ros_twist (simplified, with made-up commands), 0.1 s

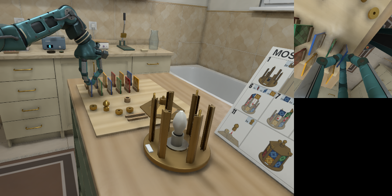R 376 36 66, -1 0 -100, -94 35 1, 1, tips 0 -11 154, 7 4 152, -7 4 152. Base. Camera -7 -637 324, 68 63 -39, 70 -71 7

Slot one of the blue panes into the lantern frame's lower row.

twist: {linear: {x: -0.005, y: -0.035, z: 0.160}, angular: {x: 0.00, y: 0.00, z: -0.13}}
gripper: {position: 0.001}
thumb: {thumb_x: 0.000, thumb_y: 0.000, thumb_z: 0.000}
index: {index_x: 0.000, index_y: 0.000, index_z: 0.000}
middle: {middle_x: 0.000, middle_y: 0.000, middle_z: 0.000}
cmd_vel: {linear: {x: 0.000, y: 0.000}, angular: {z: 0.00}}
